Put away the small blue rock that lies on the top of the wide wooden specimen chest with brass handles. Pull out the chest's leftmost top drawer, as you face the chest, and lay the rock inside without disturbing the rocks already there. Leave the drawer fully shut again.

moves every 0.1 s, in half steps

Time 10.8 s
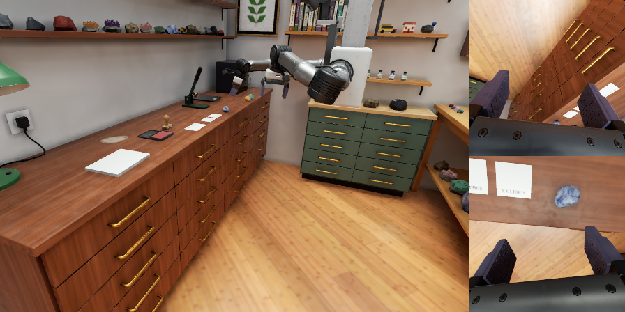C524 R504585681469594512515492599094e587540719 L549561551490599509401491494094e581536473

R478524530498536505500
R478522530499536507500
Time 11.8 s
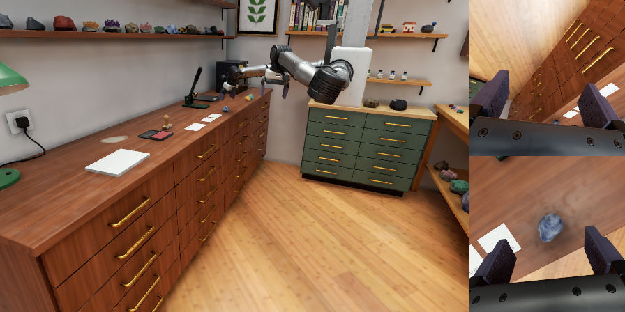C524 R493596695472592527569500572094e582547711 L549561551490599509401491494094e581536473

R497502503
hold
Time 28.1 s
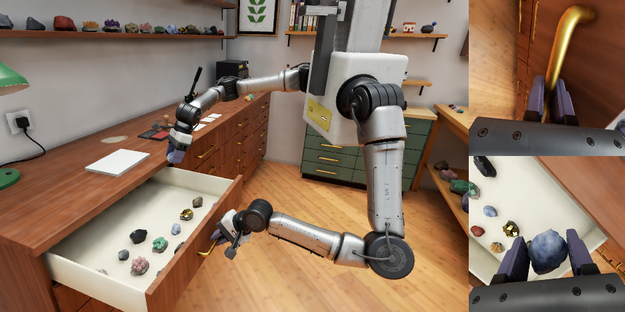C524 R446610476467592478443500582051e497557559 L491646411434570526434429525012e598618368

R493556455500464500500e494522459
R493558455499464498500
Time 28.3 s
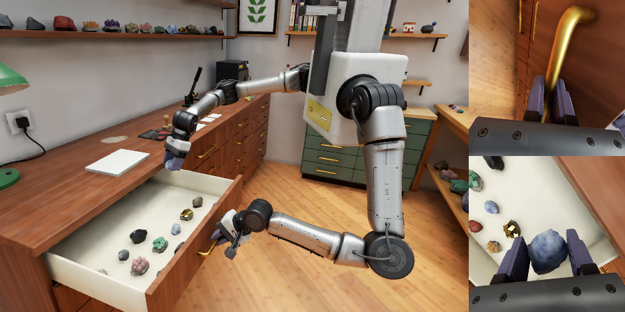C524 R445617472471592474432500574051e496559555 L491646411434570526434429525012e598618368

R492568459501466497500
R491578462500468500500
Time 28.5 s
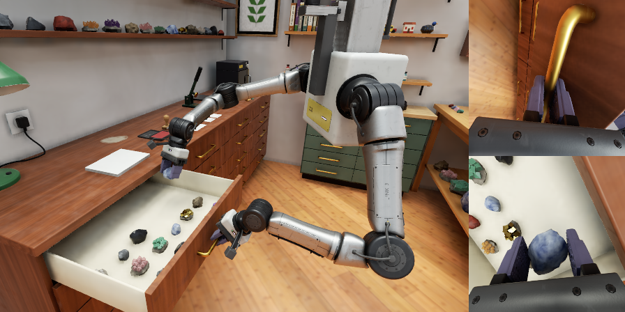C524 R443624467475592470423500564051e496563549 L491646411434570526434429525012e598618368

R492590468500472500500
R494596478500478500500
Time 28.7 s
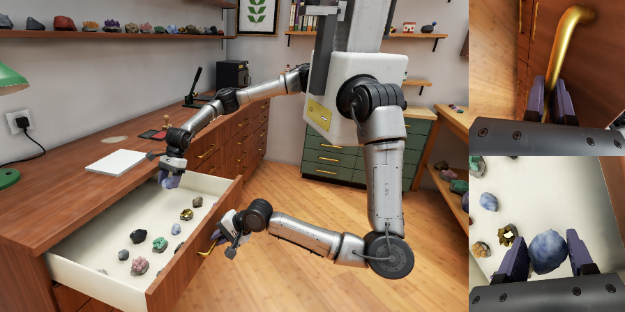C524 R442633464479592468417500556051e497568543 L491646411434570526434429525012e598618368

R498592486500486500500
R498580490501490502500
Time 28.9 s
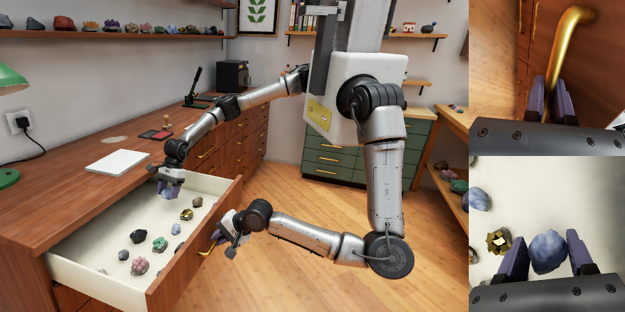C524 R442643462481592467414500550051e498574538 L491646411434570526434429525012e598618368

R499560494501494502500
R500540496500496500500
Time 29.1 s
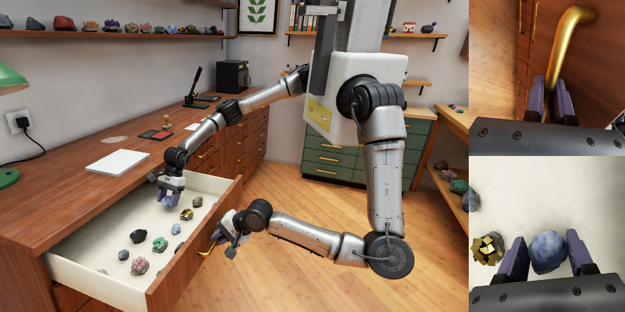C524 R441650461481592466412500548051e500578534 L491646411434570526434429525012e598618369

R501528497
R502522499500500500515
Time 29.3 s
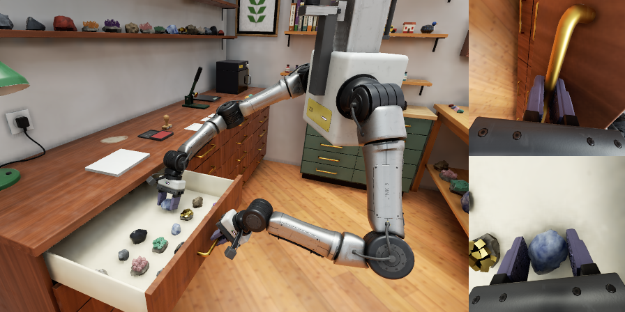C524 R441653461482592466412500547051e501579532 L491646411434570526434429525012e598618368

R504512498
hold
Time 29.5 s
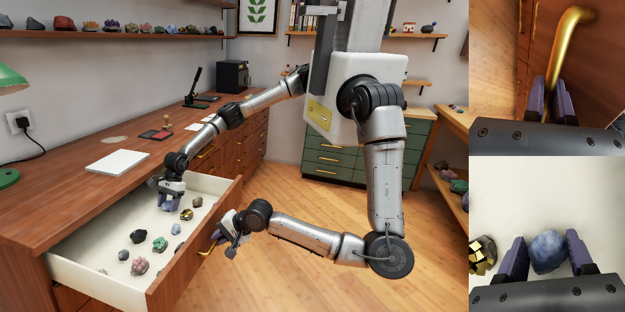C524 R441655461482592466412500547051e501580532 L491646411434570526434429525012e598618368

hold
hold
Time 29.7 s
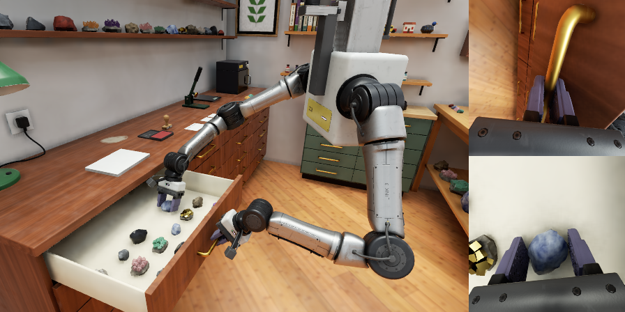C524 R441655461482592466412500547059e501580532 L491646411434570526434429525012e598618368

hold
R504502498
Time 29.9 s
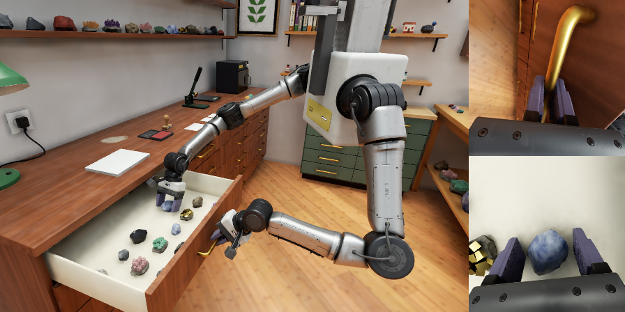C524 R441655461482592466412500547066e501580532 L491646411434570526434429525012e598618368

hold
hold
R505480502
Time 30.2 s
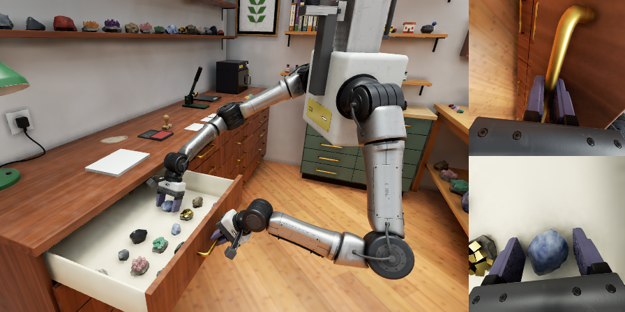C524 R441655461482592466412500547066e501580532 L491646411434570526434429525012e598618368

R507458506
R508430512
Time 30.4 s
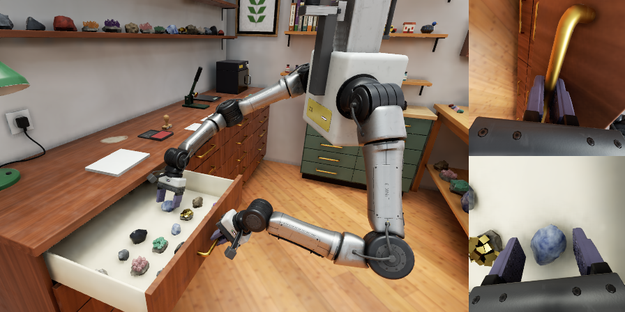C524 R442649462481592466412500547066e500578535 L491646411434570526434429525012e598618368

R510410517500502500500
R515400524499504498500
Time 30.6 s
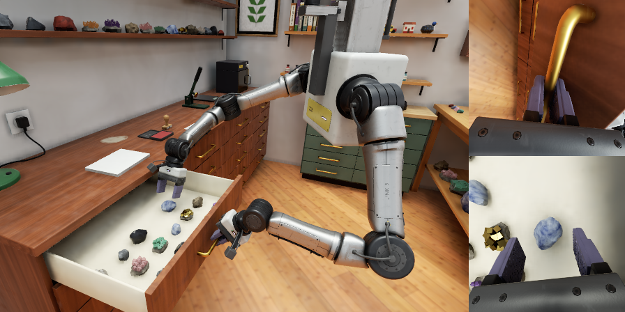C524 R443638465481592466412499548066e498573541 L491646411434570526434429525012e598618368

R521398528499508498500 L505502496
R527398530499510498500 L492500502
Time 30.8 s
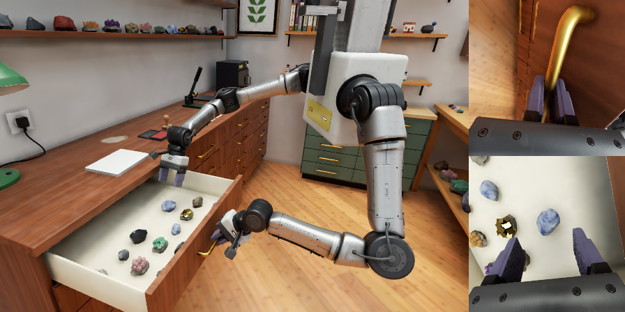C524 R445627468480592467414500551066e497567548 L491646411434570526434429525012e598618368

R528398531500512500514e495438562 L474500510
R522402534500512500500 L446500521
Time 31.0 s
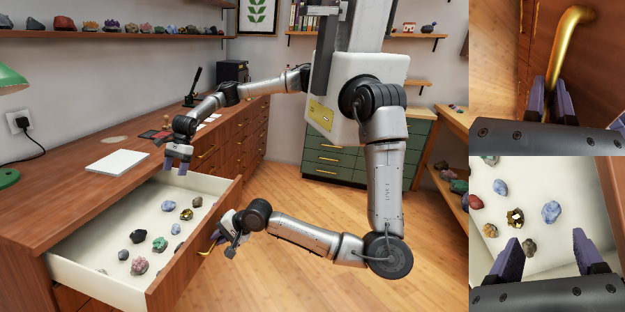C524 R449617471478592467416500555066e496560555 L490646411435571526434430526012e596618369

R514408535500510500500 L414500533
R503426530500508500500 L389500542
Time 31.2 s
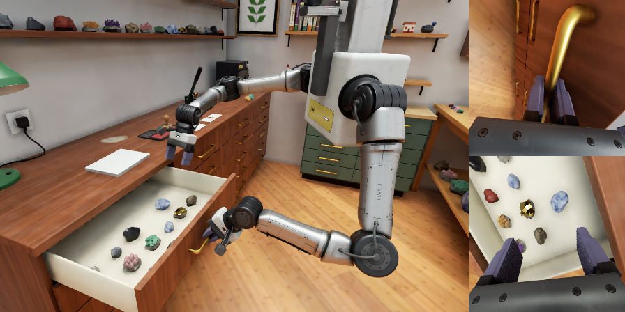C524 R451608474477592468419500558079e497555561 L482646414435571526433430526012e589620372

R500450520500506500500 L382500545
R502476508 L386500544e400506559
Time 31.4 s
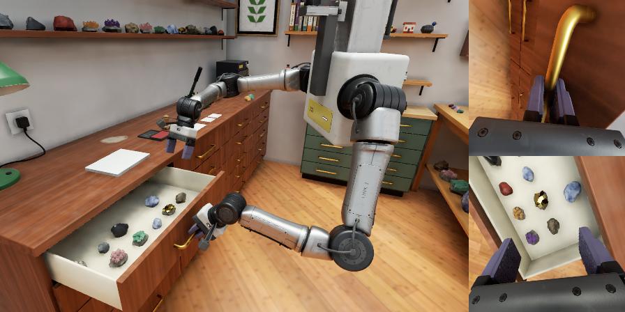C524 R452604476477592469420500560080e497552563 L470646419435571526433430526012e579621377

R499490503 L389500542e403498562
L388500543
